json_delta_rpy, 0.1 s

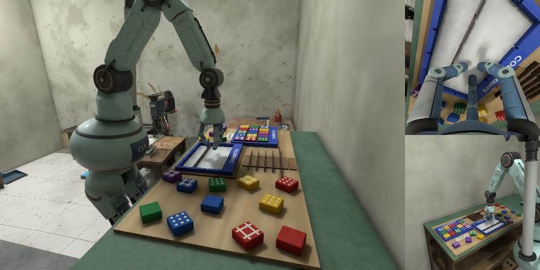R 402 -32 68, -1 0 -100, 100 -2 -1, 21, tips 0 -19 147, 16 10 146, -16 9 146. Base. Camera 597 -852 366, -27 92 -29, 96 26 -5

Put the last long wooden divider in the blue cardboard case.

{"arm": {"position": {"x": 22.9, "y": -0.5, "z": 0.3}}}
